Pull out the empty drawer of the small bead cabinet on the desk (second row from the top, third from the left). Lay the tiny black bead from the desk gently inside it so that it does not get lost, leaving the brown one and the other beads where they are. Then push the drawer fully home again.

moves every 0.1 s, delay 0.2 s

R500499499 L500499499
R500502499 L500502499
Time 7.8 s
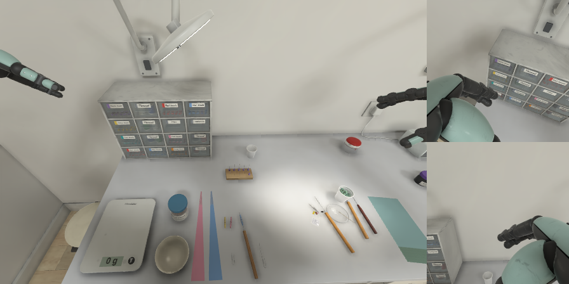C542 R567541305427562529529490595081t513490603i518589604m503590605e632562226 L426538325571567522559460430081t513510603i518411604m503411605e367537248

R500508500e500510503 L500509500e500503498
R500517501e500521507 L499517501e500509497
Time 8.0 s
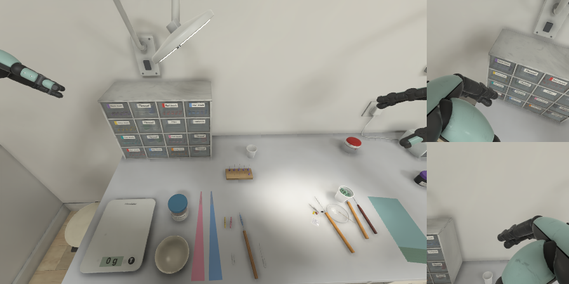C542 R567541305427562529529490595081t513490603i518589604m503590605e632563226 L426539325571567522559460430081t513510603i518411604m503411605e367537248

R500523502499500500500e499529510 L499524502499500500500e499518499
R499526501e499531507 L500526501e499518498
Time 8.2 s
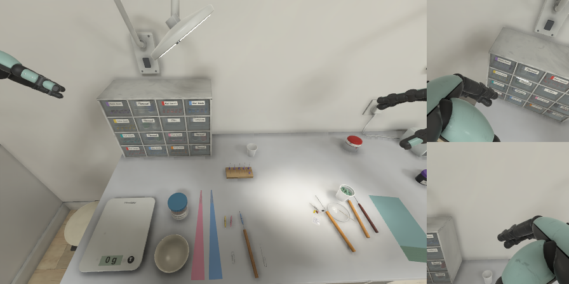C543 R567541303427562529529490595081t513490603i518589604m503590605e632562225 L426538323571567522559460430081t513510603i518411604m503411605e367534245

R499525499e499531505 L500525499e498518497
R500519497e499526506 L499518497e499517499
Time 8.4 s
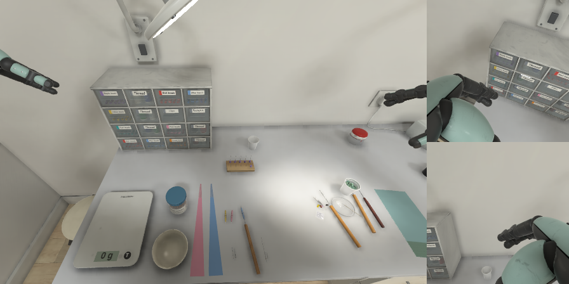C545 R567540300427562528529491595081t513490603i518589604m503590605e632563222 L426538320571567522559460430081t513510603i518411604m503411605e367531240

R500515497e500522507 L500515497e500516500
R500517498e500525508 L500517498e500520501
